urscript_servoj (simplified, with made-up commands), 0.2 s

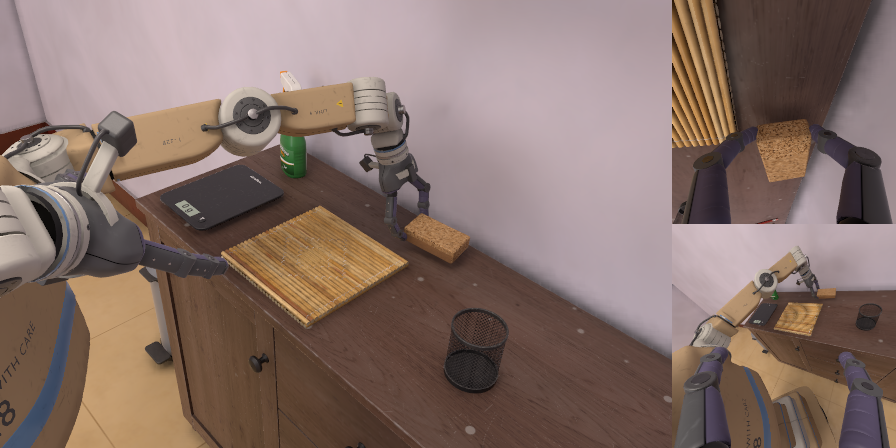R joints 123 29 -51 113 -64 27 -119, 278 11 411, 9 84 -54, 88 -32 -36, 126, tips 0 -74 146, 0 74 147. L joints 104 32 -146 20 -49 52 -26, 578 553 50, 33 -3 -94, 59 79 18, 56, tips 0 36 146, 0 -36 146. Torso joints 377. Camera 461 -429 729, -3 82 -57, 100 5 2
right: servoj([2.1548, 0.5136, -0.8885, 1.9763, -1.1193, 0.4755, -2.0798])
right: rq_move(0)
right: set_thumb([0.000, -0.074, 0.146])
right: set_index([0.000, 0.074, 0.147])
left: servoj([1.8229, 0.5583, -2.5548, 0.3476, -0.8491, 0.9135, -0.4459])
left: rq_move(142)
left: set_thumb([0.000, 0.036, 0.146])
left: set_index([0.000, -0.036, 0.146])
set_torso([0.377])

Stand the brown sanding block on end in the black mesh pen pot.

right: servoj([2.1538, 0.5129, -0.8892, 1.9771, -1.1187, 0.4738, -2.0796])
left: servoj([1.8519, 0.4796, -2.5122, 0.3258, -0.9820, 0.8057, -0.6078])
left: rq_move(172)
left: set_thumb([0.000, 0.008, 0.138])
left: set_index([0.000, 0.004, 0.132])
